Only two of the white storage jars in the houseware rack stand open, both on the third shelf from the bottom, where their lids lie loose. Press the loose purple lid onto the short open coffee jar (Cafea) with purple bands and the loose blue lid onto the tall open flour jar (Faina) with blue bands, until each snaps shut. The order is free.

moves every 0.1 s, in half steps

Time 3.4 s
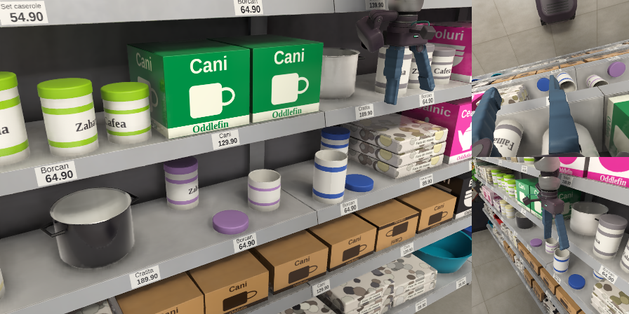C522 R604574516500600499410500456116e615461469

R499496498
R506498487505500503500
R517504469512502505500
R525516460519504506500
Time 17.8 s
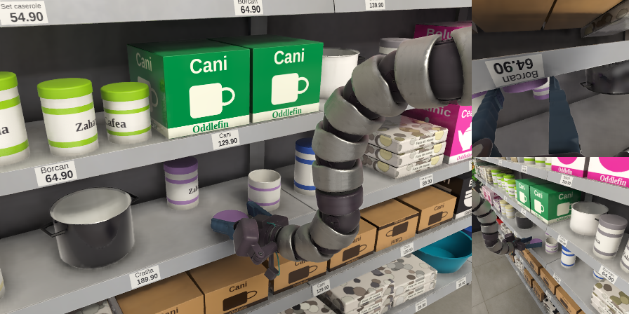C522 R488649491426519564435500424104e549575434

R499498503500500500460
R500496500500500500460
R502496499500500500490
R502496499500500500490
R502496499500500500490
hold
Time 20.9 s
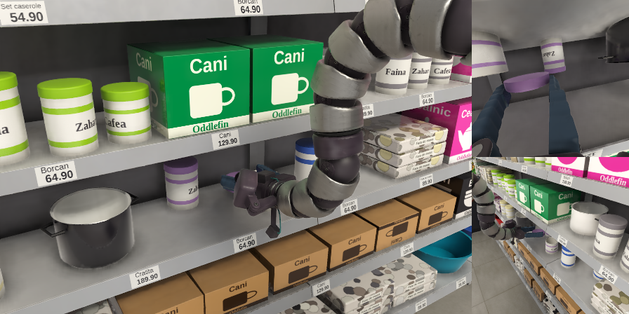C522 R496621501439519577422500438097e547547437

R550494576500510500500
R551498578500512500500
R546502569500510500500
R542504558500510500500
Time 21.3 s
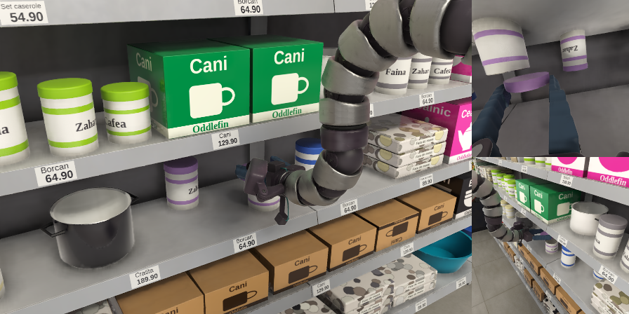C522 R506621517445519581417500444097e554547447

R533504544500508500500
R523500530500506500500
R512496517
R507496508
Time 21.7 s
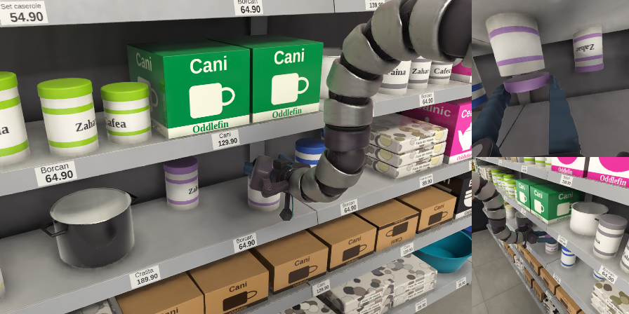C522 R511622524449519584415500448097e557549451

R503496501
hold
hold
R504496501
R508496504
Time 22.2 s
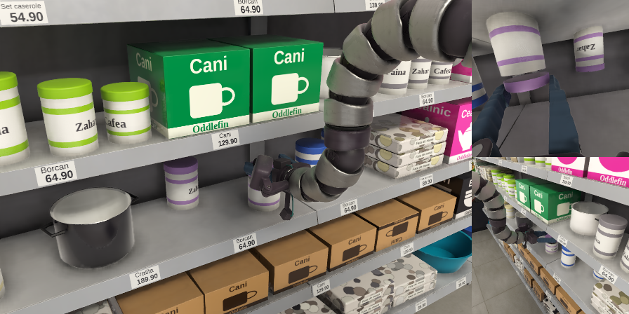C522 R511622525449519584415500448097e557549451

R508502504
R504508501
R501512497
R501512497
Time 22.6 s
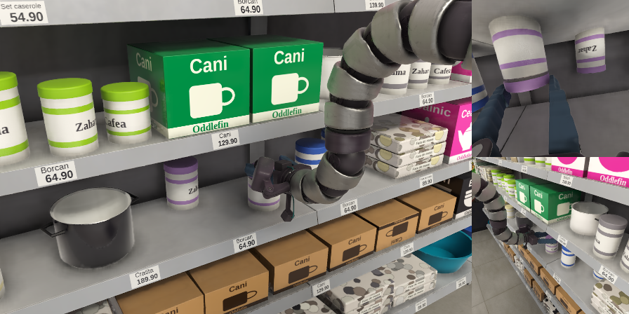C522 R512624525449519584415500448097e558551451

R504514499
R504518499499502503500
R503522497496502506500
R503530495
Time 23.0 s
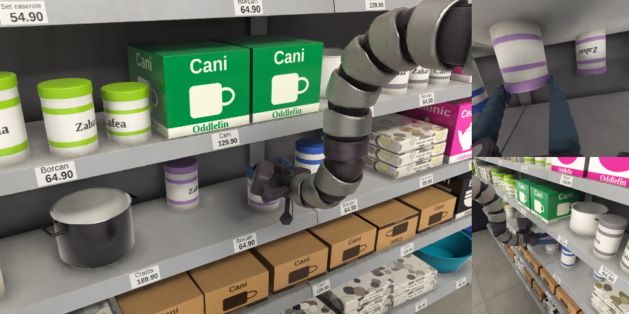C522 R511625526449517584415501448097e556554450

R504532494491500505500
R505530496
R505524496490500503500
R505518496492500501519
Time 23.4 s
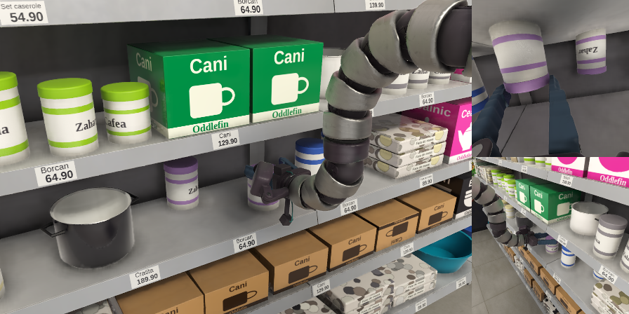C522 R511625526449516584415501448097e556555450

R505512496
R502496499496500501500
R501486497
hold
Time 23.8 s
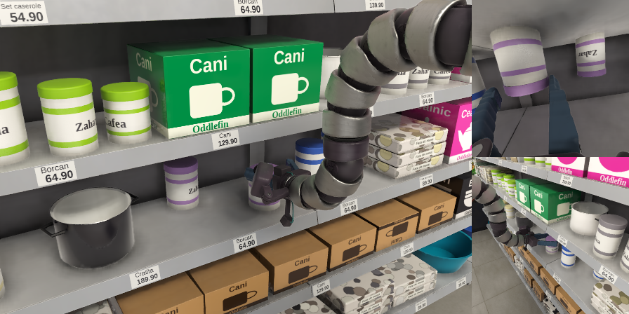C522 R512627525449519584415500448116e557554450

R502496499500500500500
hold
hold
hold
